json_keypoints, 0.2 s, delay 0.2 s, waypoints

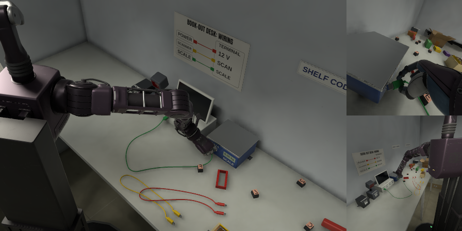R 339 -573 47, 27 -25 -93, -59 -80 4, 0, tips 10 31 103, 26 48 105, 6 38 53, -8 36 47, -18 35 43. Base. Camera -633 -558 1139, 73 12 -68, 17 -99 1
{"arm": {"points": [305.8, -543.9, 158.7, 344.6, -565.4, 46.8, 332.7, -581.5, 47.6], "thumb": [10.0, 30.9, 102.7], "index": [26.4, 48.3, 104.7], "middle": [5.5, 38.0, 52.6], "ring": [-8.2, 36.0, 47.0], "little": [-18.3, 35.4, 42.8]}, "base": [0.0, 0.0, 0.000]}

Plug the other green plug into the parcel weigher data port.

{"arm": {"points": [308.6, -545.7, 159.1, 347.5, -567.3, 47.2, 335.6, -583.3, 48.0], "thumb": [21.9, 46.6, 96.0], "index": [16.3, 33.9, 98.3], "ring": [-8.4, 34.5, 47.6], "little": [-18.0, 35.4, 42.8]}, "base": [-0.1, -0.1, 0.000]}
